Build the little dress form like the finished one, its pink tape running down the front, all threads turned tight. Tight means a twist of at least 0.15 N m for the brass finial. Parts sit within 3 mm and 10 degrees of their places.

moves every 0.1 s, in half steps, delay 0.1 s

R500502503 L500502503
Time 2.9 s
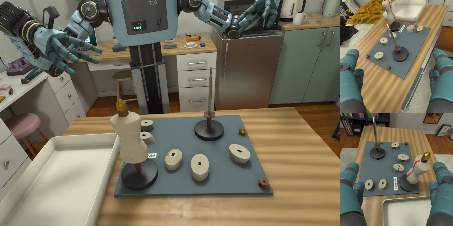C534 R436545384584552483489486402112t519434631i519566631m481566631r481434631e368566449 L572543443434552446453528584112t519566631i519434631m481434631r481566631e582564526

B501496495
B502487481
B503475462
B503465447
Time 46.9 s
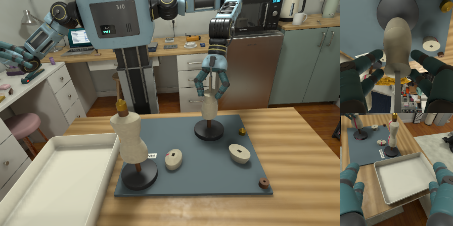C534 R374545389576552461462486408112t519434631i519566631m481566631r481434631e326566470 L527589400479588457590501457048t519533630i519469631m481468631r481533631e564526494

L501500502m500497500r500503500
L506490511500502500500
L513476526t500501500i500498500m500498501
L531458539502508499500t500513500i500487500m500486501r500512500e498466545
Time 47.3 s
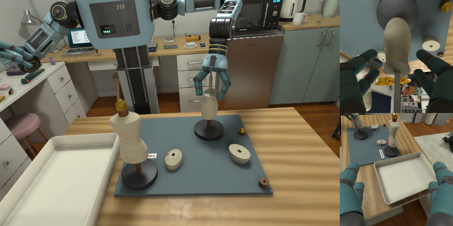C534 R374545389576552461462486408112t519434631i519566631m481566631r481434631e326566470 L528589401479588458590501456061t519539631i519462631m481462631r481539631e564526495

L553446547502514499500t500515500i500485500m500485500r500515500
L579452531503520497500r500513500
L601470504505522496500
L606498469506520498500m500497500
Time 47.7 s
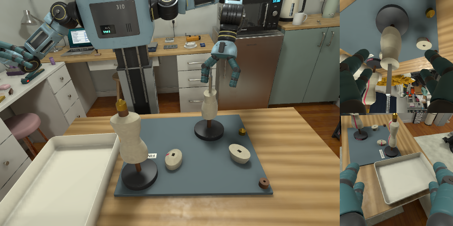C534 R374545389576552461462486408112t519434631i519566631m481566631r481434631e326566470 L538580407477589460586500449088t519553631i519448632m481449631r481552631e563519503

L599522441506518498500
L580544420505514496500
L558560410503510495500
L533572404503508495500
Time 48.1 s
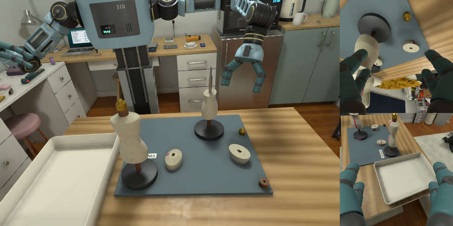C534 R374545389576552461462486408112t519434631i519566631m481566631r481434631e326566470 L555584397473590466580501440090t519553631i519447631m481446631r481553631e564527494

L512578403503506495500
L490584405502506493500
L476586409502504493500
L465584418502504493500
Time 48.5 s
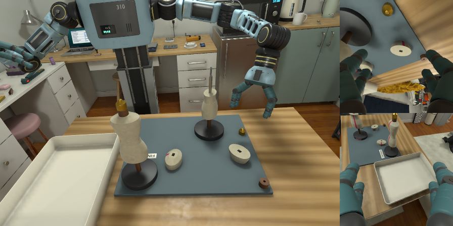C534 R374545389576552461462486408112t519434631i519566631m481566631r481434631e326566470 L557597380473592470577501436090t519554631i519447631m481446631r481553631e559541474

L461580429
L462572446501502494500
L469566461
L478548476
